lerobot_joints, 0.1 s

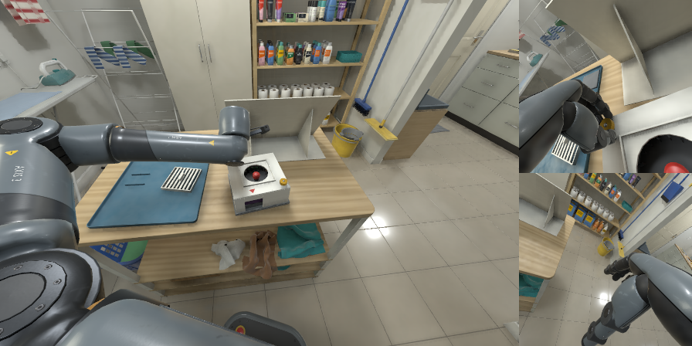R joints 7 81 52 104 -94 112 -172, 380 -418 372, 1 0 -100, 100 0 1, 96, tips 17 -13 122, 29 106 123, 6 107 125, -18 107 121. L joints 71 74 -75 126 54 -94 113, 560 233 107, 0 0 -100, -71 -70 0, 16, tips 17 -31 123, 25 -63 124, 6 -63 124, -13 -40 64. Torso joints 595. Base. Head 15 45. Camera 129 20 513, 68 18 -71, 25 -97 0
{"right_j1.pos": 6.9, "right_j2.pos": 80.7, "right_j3.pos": 51.6, "right_j4.pos": 103.7, "right_j5.pos": -94.3, "right_j6.pos": 111.6, "right_j7.pos": -172.1, "right_grip.pos": 100, "right_thumb_x.pos": 16.9, "right_thumb_y.pos": -12.7, "right_thumb_z.pos": 121.9, "right_index_x.pos": 29.1, "right_index_y.pos": 106.0, "right_index_z.pos": 123.5, "right_middle_x.pos": 5.6, "right_middle_y.pos": 107.0, "right_middle_z.pos": 124.6, "right_ring_x.pos": -18.0, "right_ring_y.pos": 106.8, "right_ring_z.pos": 121.1, "left_j1.pos": 71.1, "left_j2.pos": 74.4, "left_j3.pos": -74.7, "left_j4.pos": 125.5, "left_j5.pos": 53.8, "left_j6.pos": -93.8, "left_j7.pos": 113.2, "left_grip.pos": 16, "left_thumb_x.pos": 16.8, "left_thumb_y.pos": -30.6, "left_thumb_z.pos": 123.0, "left_index_x.pos": 25.0, "left_index_y.pos": -62.7, "left_index_z.pos": 123.8, "left_middle_x.pos": 5.6, "left_middle_y.pos": -63.0, "left_middle_z.pos": 123.8, "left_ring_x.pos": -13.2, "left_ring_y.pos": -40.2, "left_ring_z.pos": 63.9, "t1.pos": 595.5, "forward.pos": 0.0, "left.pos": 0.0, "turn_left.pos": 0.0, "pan.pos": 14.6, "tilt.pos": 45.2}

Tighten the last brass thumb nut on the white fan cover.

{"right_j1.pos": 6.9, "right_j2.pos": 80.7, "right_j3.pos": 51.6, "right_j4.pos": 103.7, "right_j5.pos": -94.3, "right_j6.pos": 111.7, "right_j7.pos": -172.1, "right_grip.pos": 100, "right_thumb_x.pos": 16.8, "right_thumb_y.pos": -12.7, "right_thumb_z.pos": 121.9, "right_index_x.pos": 29.1, "right_index_y.pos": 105.9, "right_index_z.pos": 123.5, "right_middle_x.pos": 5.6, "right_middle_y.pos": 107.0, "right_middle_z.pos": 124.6, "right_ring_x.pos": -18.0, "right_ring_y.pos": 106.8, "right_ring_z.pos": 121.1, "left_j1.pos": 71.0, "left_j2.pos": 74.6, "left_j3.pos": -74.7, "left_j4.pos": 125.5, "left_j5.pos": 53.7, "left_j6.pos": -93.4, "left_j7.pos": 112.6, "left_grip.pos": 1, "left_thumb_x.pos": 18.4, "left_thumb_y.pos": -48.2, "left_thumb_z.pos": 117.2, "left_index_x.pos": 23.9, "left_index_y.pos": -55.3, "left_index_z.pos": 121.2, "left_middle_x.pos": 5.6, "left_middle_y.pos": -54.7, "left_middle_z.pos": 120.5, "left_ring_x.pos": -13.2, "left_ring_y.pos": -40.2, "left_ring_z.pos": 61.0, "t1.pos": 595.5, "forward.pos": 0.1, "left.pos": -0.1, "turn_left.pos": 0.0, "pan.pos": 14.6, "tilt.pos": 45.2}
